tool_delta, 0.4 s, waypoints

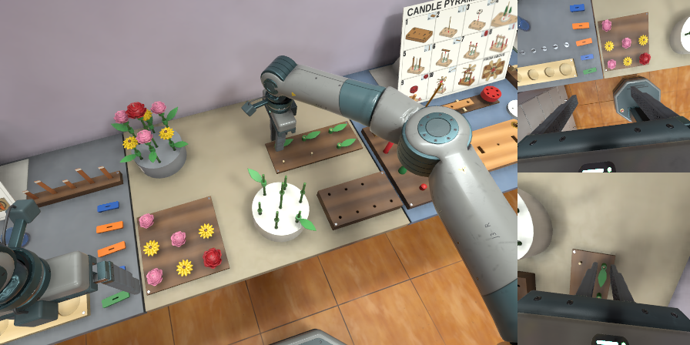R 37 754 520, 0 100 0, -31 0 95, 30. L -295 548 61, 0 100 0, 96 0 29, 128. Base. Camera 793, -2 88 48, 100 2 0

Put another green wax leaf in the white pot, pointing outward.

R501500516500500501500 L500500500 B500500500
